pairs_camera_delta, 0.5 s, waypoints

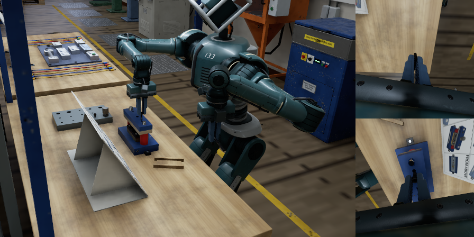R -149 -29 1519, -4 90 44, -89 16 -42, 12. L 116 62 1196, -4 90 44, 96 -9 26, 5. Base. Camera 809, 4 -90 -43

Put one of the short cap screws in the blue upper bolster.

R: position x=+2 y=+12 z=+4 rotation rx=+0.4 ry=+0.0 rz=+0.1 grip=-12 | L: position x=+0 y=+0 z=+0 grip=-5 | base forward=+0 left=+0 turn_left=+0.0
